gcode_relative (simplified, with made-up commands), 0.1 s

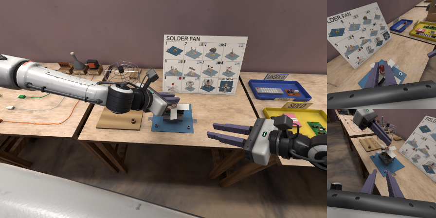R 418 -104 138, 36 74 -57, 90 -44 0, 34. L 520 61 159, 67 -46 -58, -56 -83 0, 17. Base. Head 13 51. Camera 144 17 561, 61 14 -78, 23 -97 0

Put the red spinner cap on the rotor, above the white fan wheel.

T2 G91 G1 X0.1 Y0.0 Z-4.7 A0.5 B0.1 C0.5 S0.0
